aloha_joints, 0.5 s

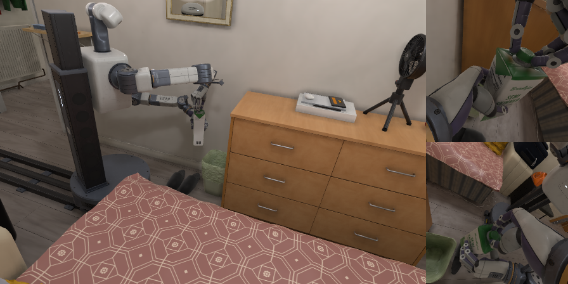R joints 95 24 -110 70 121 -108 -149, 520 -181 632, -3 0 -100, -97 -23 3, 19, tips 14 27 125, 24 61 126, 6 61 125, -10 43 56, -22 42 51. L joints 39 3 -52 64 84 -46 6, 522 -184 506, -48 -68 -55, -82 57 2, 62, tips 14 -6 124, 21 -82 125, 4 -83 126, -13 -84 122, -27 -79 109. Torso joints 383. Base. Camera -416 -1293 1242, 60 62 -50, 74 -66 7
[0.686, 0.050, -0.913, 1.109, 1.471, -0.799, 0.107, 0.64, 0.014, -0.006, 0.124, 0.021, -0.082, 0.125, 0.004, -0.083, 0.126, -0.013, -0.084, 0.122, -0.027, -0.079, 0.109, 1.657, 0.413, -1.920, 1.223, 2.110, -1.888, -2.601, 0.20, 0.014, 0.027, 0.125, 0.024, 0.061, 0.126, 0.006, 0.061, 0.125, -0.010, 0.043, 0.056, -0.022, 0.042, 0.051, 0.383, 0.000, 0.000, 0.000]

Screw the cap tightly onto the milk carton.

[0.636, 0.098, -0.940, 1.242, 1.295, -0.679, 0.346, 0.49, 0.017, -0.036, 0.120, 0.020, -0.066, 0.123, 0.004, -0.075, 0.124, -0.013, -0.079, 0.122, -0.027, -0.079, 0.109, 1.643, 0.559, -1.896, 1.247, 2.324, -1.646, -2.085, 0.05, 0.017, 0.043, 0.121, 0.022, 0.052, 0.123, 0.006, 0.055, 0.122, -0.011, 0.043, 0.056, -0.021, 0.041, 0.052, 0.383, 0.000, 0.000, 0.000]
